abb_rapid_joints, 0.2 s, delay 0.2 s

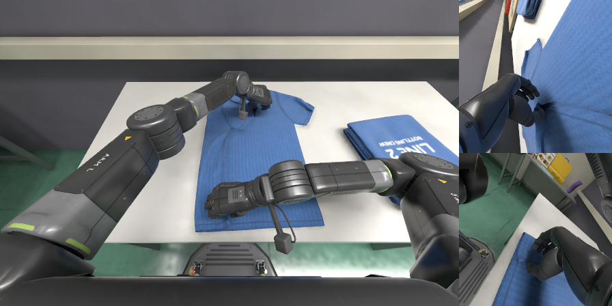R joints 63 39 -85 141 56 -55 11, 221 13 54, 0 13 -99, 1 99 13, 32, tips 15 23 124, 21 70 125, 4 70 125, -13 70 121, -28 72 109. L joints 80 -9 -82 30 93 -38 -67, 675 -123 35, 47 0 -88, -7 100 -4, 31, tips 15 -24 124, 21 -70 125, 4 -70 125, -12 -70 121, -28 -73 109. Torso joints 256. Base. Head 0 52. Camera 103 -1 533, 56 0 -83, 0 -100 0
T_ROB_R: MoveAbsJ [62.9,39.1,-84.8,140.8,55.7,-55.1,10.7], vmax, fine, tool0;
T_ROB_R: g_MoveTo 31.5;
T_ROB_R: Set_thumb [15.2,23.3,123.8];
T_ROB_R: Set_index [21.0,70.0,125.0];
T_ROB_R: Set_middle [3.9,69.7,125.4];
T_ROB_R: Set_ring [-12.7,70.4,121.4];
T_ROB_R: Set_little [-27.6,72.1,109.2];
T_ROB_L: MoveAbsJ [79.6,-8.5,-81.9,30.1,93.2,-38.4,-66.5], vmax, fine, tool0;
T_ROB_L: g_MoveTo 31.2;
T_ROB_L: Set_thumb [15.3,-23.8,124.3];
T_ROB_L: Set_index [20.9,-69.8,125.2];
T_ROB_L: Set_middle [4.1,-70.2,125.0];
T_ROB_L: Set_ring [-12.3,-70.4,121.3];
T_ROB_L: Set_little [-27.9,-72.6,109.3];
Set_torso [256.0];
Set_base [0.0,0.0,0.0];
Set_head [0.1,51.9];

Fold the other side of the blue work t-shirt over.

T_ROB_R: MoveAbsJ [68.1,37.5,-82.4,139.4,62.5,-59.1,11.4], vmax, fine, tool0;
T_ROB_R: g_MoveTo 31.3;
T_ROB_R: Set_thumb [15.3,22.6,124.0];
T_ROB_R: Set_index [21.0,69.9,125.0];
T_ROB_R: Set_middle [3.9,69.6,125.4];
T_ROB_R: Set_ring [-12.4,70.2,121.1];
T_ROB_R: Set_little [-27.4,72.0,109.1];
T_ROB_L: MoveAbsJ [80.3,-11.0,-81.7,28.1,92.5,-38.7,-65.6], vmax, fine, tool0;
T_ROB_L: Set_thumb [15.3,-24.0,124.3];
T_ROB_L: Set_index [20.7,-70.6,125.1];
T_ROB_L: Set_middle [4.1,-70.8,125.0];
T_ROB_L: Set_little [-27.5,-72.3,109.9];
Set_base [0.1,0.0,0.0];
